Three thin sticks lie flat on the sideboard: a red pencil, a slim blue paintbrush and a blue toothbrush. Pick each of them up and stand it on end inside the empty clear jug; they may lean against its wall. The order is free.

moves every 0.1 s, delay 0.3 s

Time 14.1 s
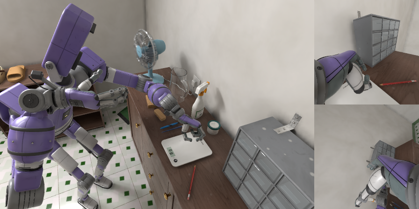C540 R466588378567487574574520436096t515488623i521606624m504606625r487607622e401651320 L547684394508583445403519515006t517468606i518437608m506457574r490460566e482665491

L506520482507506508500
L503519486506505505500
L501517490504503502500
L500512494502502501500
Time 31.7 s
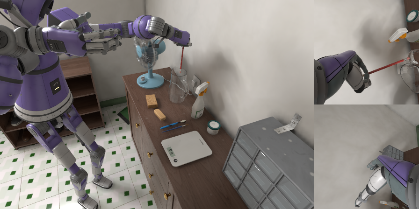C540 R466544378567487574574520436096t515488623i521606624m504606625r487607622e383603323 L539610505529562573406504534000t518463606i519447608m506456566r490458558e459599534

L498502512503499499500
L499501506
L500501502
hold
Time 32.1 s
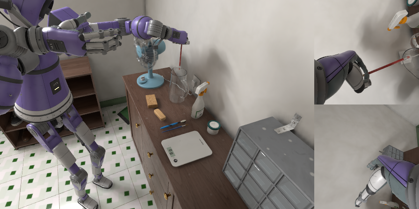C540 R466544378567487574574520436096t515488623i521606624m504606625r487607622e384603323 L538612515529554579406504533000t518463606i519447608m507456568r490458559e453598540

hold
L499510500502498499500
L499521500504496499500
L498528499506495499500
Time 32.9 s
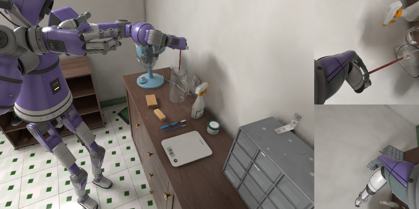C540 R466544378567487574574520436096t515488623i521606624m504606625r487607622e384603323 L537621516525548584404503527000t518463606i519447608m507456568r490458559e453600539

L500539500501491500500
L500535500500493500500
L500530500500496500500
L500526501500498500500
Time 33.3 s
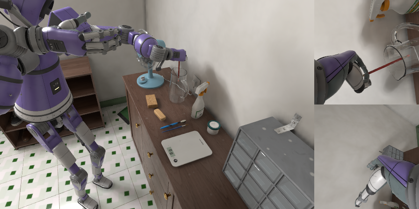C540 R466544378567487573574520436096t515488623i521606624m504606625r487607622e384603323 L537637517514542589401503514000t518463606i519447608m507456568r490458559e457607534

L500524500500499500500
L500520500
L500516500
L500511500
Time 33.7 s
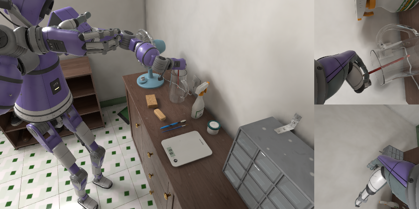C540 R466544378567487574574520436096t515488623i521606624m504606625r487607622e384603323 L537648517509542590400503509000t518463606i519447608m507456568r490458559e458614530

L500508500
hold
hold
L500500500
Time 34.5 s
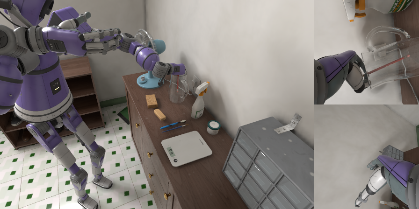C540 R466544378567487574574520436096t515488623i521606624m504606625r487607622e384603323 L537656517509542590400503508000t518463606i519447608m507456568r490458559e458617528

Lt500502500r500499499
Lt500503500i500498500
Lt500504500i499494500m500500501r500501501
Lt500504500i499493500m500500502r500501503
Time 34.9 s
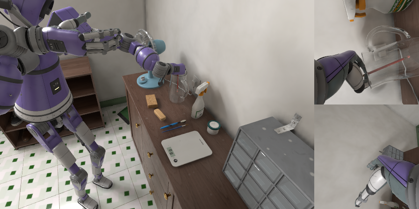C540 R466544378567487574574520436096t515488623i521606624m504606625r487607622e384603323 L537656517509542590400503508000t518464607i519446609m507456568r490458560e458617528

Lt499501500m500500502r500502504
Lm500500502r500501504
Li500499499m500500502r500501503
Lm500500502r500500502
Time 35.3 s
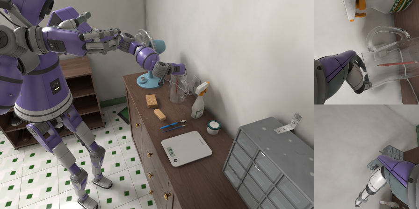C540 R466544378567487574574520436096t515488623i521606624m504606625r487607622e384603323 L537656517509542590400503508004t518468606i518440608m507456569r490459562e458617528

L500497500m500500502
L500492500m500500502r500500501
L500486499m500500502
L500480499499500500500
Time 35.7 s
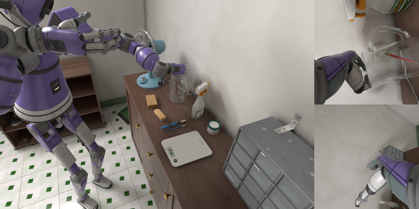C540 R466544378567487574574520436096t515488623i521606624m504606625r487607622e384603323 L537656517509542590400503508005t517467606i518439608m507456572r490460565e458617528

L501475497499501501500
L501472495498503502500e501485506
L501473492497505502500
L500477491497506502500
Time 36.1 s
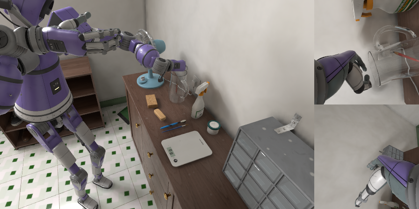C540 R466544378567487574574520436096t515488623i521606624m504606625r487607622e384603323 L537649516509543590400503509005t517467606i518438608m507456574r490460566e458615529

L500485490497506503500
L501489491497505503500
L501494494498504502500
L500498497
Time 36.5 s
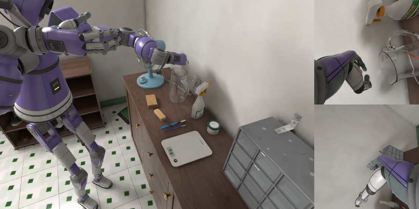C540 R466544378567487574574520436096t515488623i521606624m504606625r487607622e383603323 L537640513514546588401501515005t517467606i518438608m507456574r490460566e458610531

L500500499
hold
hold
Li500500502
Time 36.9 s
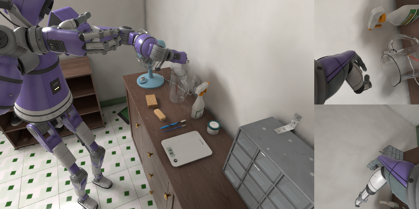C540 R466544378567487574574520436096t515488623i521606624m504606625r487607622e384603323 L537637510517549585402498521005t517467606i518438608m507456574r490460566e458608532

Lt500505507i498493509
Lt500520516i497477517
Lt501535517i497464514
Lt498536509i499467505
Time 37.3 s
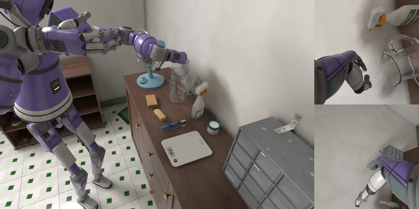C540 R466544378567487574574520436096t515488623i521606624m504606625r487607622e384603323 L537637510517549585402498521005t517468607i518438609m507456574r490460566e458608532

Lt498524500i501483499
Lt498511498i501493498
hold
hold
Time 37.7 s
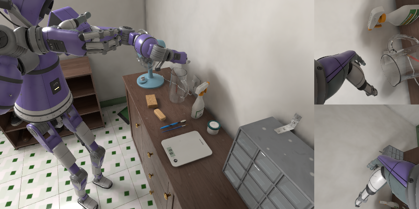C540 R466544378567487574574520436096t515488623i521606624m504606625r487607622e384603323 L537637510517549585402498521063t517506625i514399625m507456574r490460566e458608532

L500500491499502501500t500498501i500503501
L500500482498503501500t500492501i500513502
L500500473497505502500t500489501i500517501
L500501466496506503500t500487500i500514500
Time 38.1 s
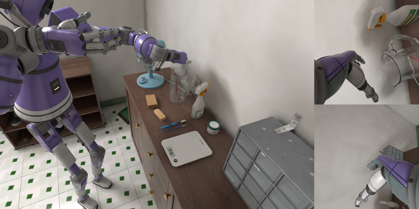C540 R466544378567487574574520436096t515488623i521606624m504606625r487607622e384603323 L537637510517549585402498521071t515512623i515395624m507456574r490460566e458608532

L500503459496508504500t500491500i500511500
L501505454495510504500i500512500
L501508450493512505500t500497498i500513500e510505481
L500510450492513506500t500491500i500512500
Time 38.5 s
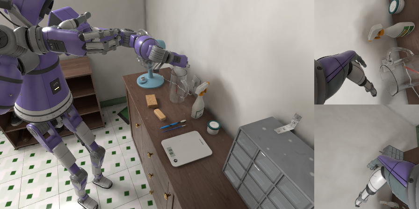C540 R466544378567487574574520436096t515488623i521606624m504606625r487607622e384603323 L537637497522554581404496529048t515498627i515413625m507456574r490460566e461610528

L500515451492515506500t500487500i500512500
L500519456492515506500t500488500i500504500
L500523462491516507500t500490500i500505500
L500527467491516507500t500490500
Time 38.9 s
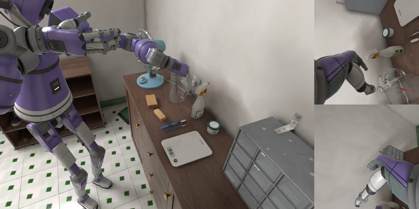C540 R466544378567487574574520436096t515488623i521606624m504606625r487607622e384603323 L538642476531564570412492546033t515491624i515428625m507456574r490460566e465613519

L500530474491516507500t500490500
L500533480491516507500t500498499i500505499
L501535485490516506500t499500500i500501500
L501538488490516506500t500501500
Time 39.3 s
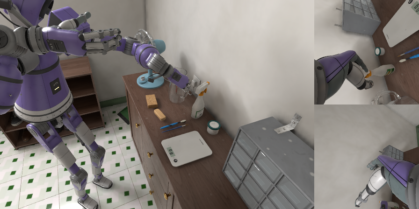C540 R466544378567487574574520436096t515488623i521606624m504606625r487607622e384603323 L538651461538573556424491564018t515479624i515434625m507456574r490460566e466617514

L503540489491515507500t500495499i500503499m500500499r500500499e496505502
L504542490492515507500t500498500i500499500m500500501r500500501
L506540493493513505500i499500500r500500501
L507539496493511504500t500497499i500503499m500500499r500500499
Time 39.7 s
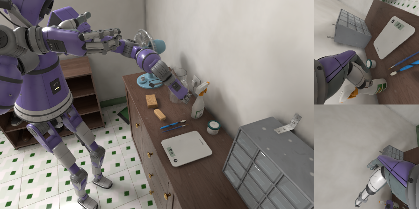C540 R466544378567487574574520436096t515488623i521606624m504606625r487607622e383603323 L539668451541585534444494583014t515475624i515436625m507456574r490460566e463621516

L508530500495508503500t500494499i501506499m500500497r500500497
L507524501497505502500t500500501i500499500m499500500r500500499
L505516502498503501500t500498500i500501500m499500500
L503511501t500502501i499495501m500500502r500500502
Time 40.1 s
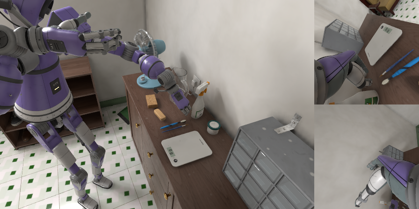C540 R466544378567487574574520436096t515488623i521606624m504606625r487607622e383603323 L541683448539590520459498591010t515472624i515437625m507456574r490460566e463624513

hold
hold
hold
L498505506500501500500
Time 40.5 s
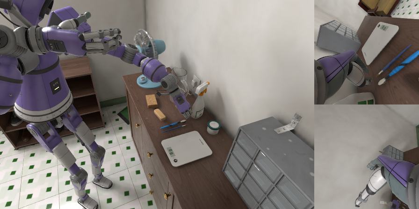C540 R466544378567487574574520436096t515488623i521606624m504606625r487607622e383603323 L543691448538591514464500593008t515470624i515438625m506456574r490460566e463626509

L496511511
L495515513500501500500
L496515512500502500500
L498515508
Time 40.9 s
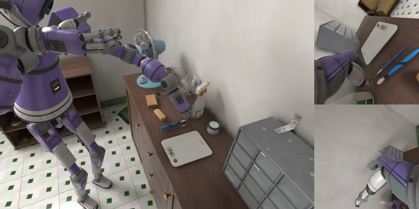C540 R466544378567487574574520436096t515488623i521606624m504606625r487607622e383603323 L543693449538591514465500594010t515471624i515436625m507456574r490460566e463626510

L498516504
L499514500
L500512500
L500509500
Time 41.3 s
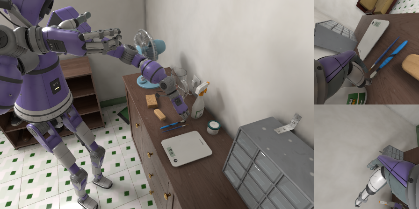C540 R466544378567487574574520436096t515488623i521606624m504606625r487607622e383603323 L541699454538591513466500594010t515471624i515436625m507456574r490460566e461628511

L500506500
L500503500
hold
hold
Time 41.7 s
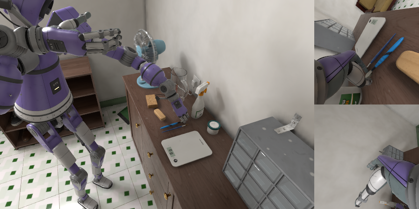C540 R466544378567487574574520436096t515488623i521606624m504606625r487607622e383603323 L541704454538591513466500594010t515471624i515436625m507456574r490460566e461630509

Lt500497500i500502500
Lt500494500i501504500
Li501505500
Lt500499500i500501500
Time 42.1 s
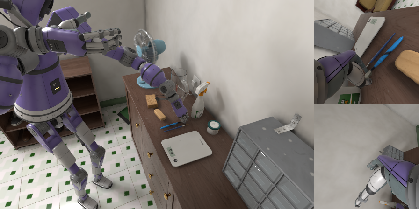C540 R466544378567487574574520436096t515488623i521606624m504606625r487607622e383603323 L541704454538591513466500594010t515471624i515436625m507456574r490460566e461630508

Lt500499500i500501500m500500499r500500499
Li500501500m499500500r500500499
Lm500500499
Lt500499500i500502500m500500501r500500501
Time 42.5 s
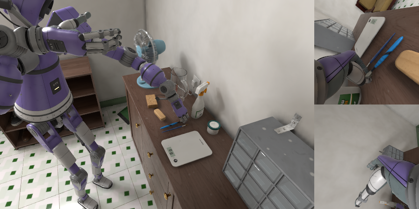C540 R466544378567487574574520436096t515488623i521606624m504606625r487607622e383603323 L541704454538591513466500594003t515467624i516440625m507456574r490460566e461630508

Lt500498500m500500499r500500501
Lr500500499
Lt500497499
Li500502499
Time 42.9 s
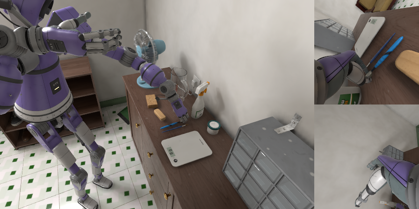C540 R466544378567487574574520436096t515488623i521606624m504606625r487607622e383603323 L541704454538591513466500594002t515466625i516441626m506456574r490460566e461630508

hold
L500499500t500499500
L500495500
L499489500t500498500m500500499
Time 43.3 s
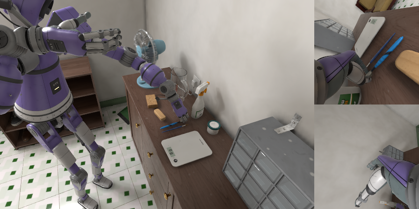C540 R466544378567487574574520436096t515488623i521606624m504606625r487607622e383603323 L541704454538591513466500594001t515465624i516441625m506456573r490460565e461630508

L498482499i500501500
L497476498500499500500
L496468499
L495462498500498501500
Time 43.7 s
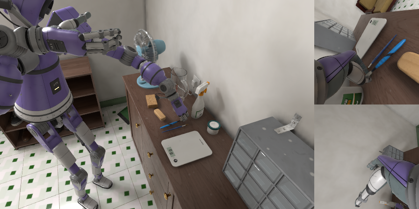C540 R466544378567487574574520436096t515488623i521606624m504606625r487607622e383603323 L541701454538591514466500594001t515465625i516442625m506456573r490460565e461629510

L493455497499496501500e502481517
L491451496499494502500
L489449496498490503500
L488450497497486504500
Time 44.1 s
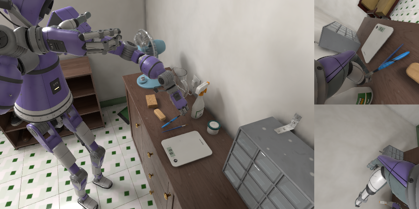C540 R466544378567487574574520436096t515488623i521606624m504606625r487607622e383603323 L539687453538592514464500593001t515465625i516441626m506456572r490460565e461624516

L489453503497483504500
L492458508498482504500m500500501
L494463510497483504500
L496466512497483504500
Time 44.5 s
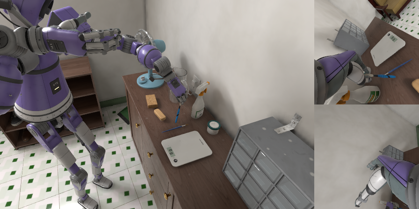C540 R466544378567487574574520436096t515488623i521606624m504606625r487607622e383603323 L534665452531593517449502586001t515465625i516441626m506456572r490460565e461617522

L497472512498485504500
L498477510498487504500
L498482509498489503500
L499486507499492502500
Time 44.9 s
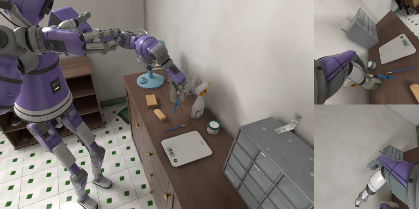C540 R466544378567487574574520436096t515488623i521606624m504606625r487607622e383603323 L531650457521596520428502570001t515465625i516441626m506456573r490460565e461612525

L499490505500495501500
L500493503500496501500
hold
hold
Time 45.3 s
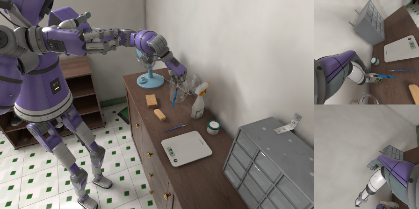C540 R466544378567487574574520436096t515488623i521606624m504606625r487607622e383603323 L530642460515597520419500559001t515465625i516441626m506456573r490460565e462609526

hold
L500492505500497500500t500497499i501503499m500500499
L501483509500494500500m500500498r500500499
L502475513501491500500i501504499
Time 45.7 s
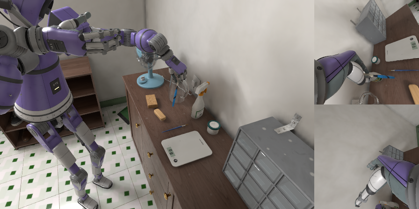C540 R466544378567487574574520436096t515488623i521606624m504606625r487607622e383603323 L530641461514597521417500556001t515465625i516441626m506456573r490460565e462609526

L502471517502488500500i500503499r500500498
L502467521502486499500m500500499e504484501
L503465524503484499500
L503465528503482499500
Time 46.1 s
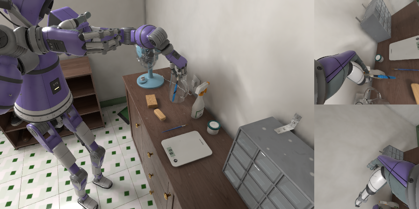C540 R466544378567487574574520436096t515488623i521606624m504606625r487607622e383603323 L530633466512597523412499547001t515465625i516442625m506456572r490460564e463607526

L503468528503482499500
R500500500 L504473530503482499500
L504478530503482500500
L504485532503481500500
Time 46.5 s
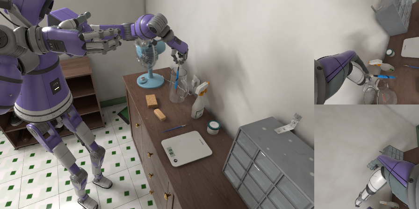C540 R466544378567487574574520436096t515488623i521606624m504606625r487607622e384603323 L531621475508596528404499528001t515465625i516442625m506456571r490460562e464600526

L504490533503481499500
L504495535503482499500
L504498535503484499500
L504500534503486499500
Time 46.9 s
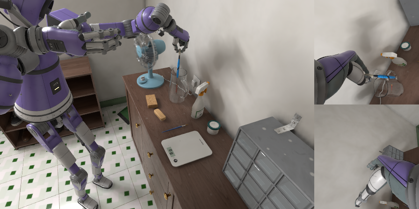C540 R466544378567487574574520436096t515488623i521606624m504606625r487607622e384603323 L532611488500595532400500501001t515465625i516442625m506456571r490460562e465596526

L504501532502487499500
L503503527501491500500
L502504522501494500500
L501503515
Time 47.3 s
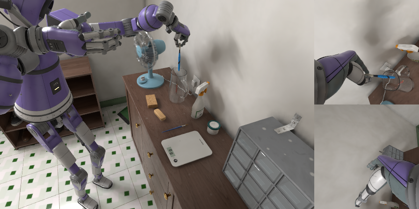C540 R466544378567487574574520436096t515488623i521606624m504606625r487607622e384603323 L534610505492593535403502474001t515465625i516442625m506456571r490460562e464595528

L501502510501498500500
hold
hold
hold
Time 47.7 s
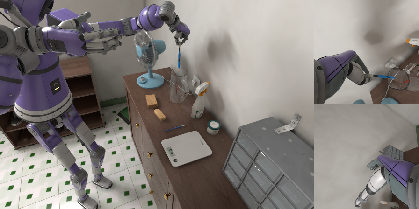C540 R466544378567487574574520436096t515488623i521606624m504606625r487607622e384603323 L535611513490593535406502467001t515465625i516442625m506456571r490460562e462595531

L500500500
L500501500
L501510499501498501500e501500499
L502520498502496503500
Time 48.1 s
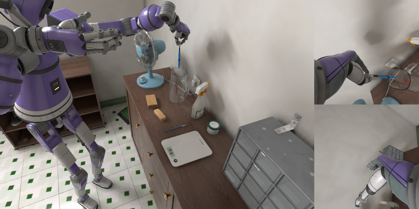C540 R466544378567487574574520436096t515488623i521606624m504606625r487607622e384603323 L535611514489593535406502466001t515465625i516442625m506456571r490460562e462595531

L502527498502495504500
L502531498502494504500
L501536498502492504500
L500539498502491504500
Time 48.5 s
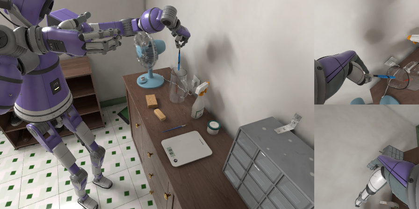C540 R466544378567487574574520436096t515488623i521606624m504606625r487607622e384603323 L535617513485592536407500463001t515465625i516442625m506456571r490460562e462596530

L498541500501491503500
L496542501500491501500
L496541501500492500500
L498539501500494500500
